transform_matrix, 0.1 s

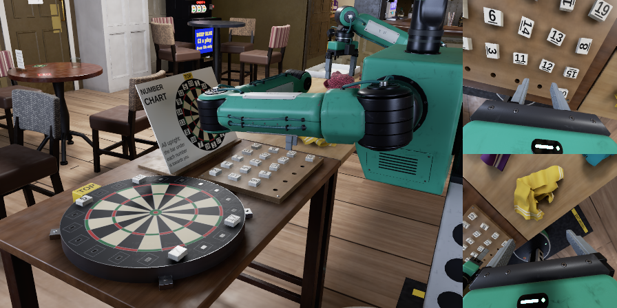R 393 -481 258, -1 0 -100, -48 -88 0, 110. L 427 -135 75, 0 1 -100, 10 -100 0, 46. Base. Camera -64 1085 545, 47 -80 -37, -86 -52 2
right matrix: 0.878 -0.479 -0.006 0.393 -0.479 -0.878 0.002 -0.481 -0.006 0.001 -1.000 0.258; gripper: 0.110
left matrix: 0.995 0.096 0.003 0.427 0.096 -0.995 0.005 -0.135 0.004 -0.005 -1.000 0.075; gripper: 0.046
base: 0.000 0.000 0.000

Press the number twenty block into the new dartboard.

right matrix: 0.878 -0.479 -0.006 0.394 -0.479 -0.878 0.002 -0.481 -0.006 0.001 -1.000 0.257
left matrix: 0.994 0.105 0.002 0.401 0.105 -0.994 0.006 -0.183 0.003 -0.006 -1.000 0.072
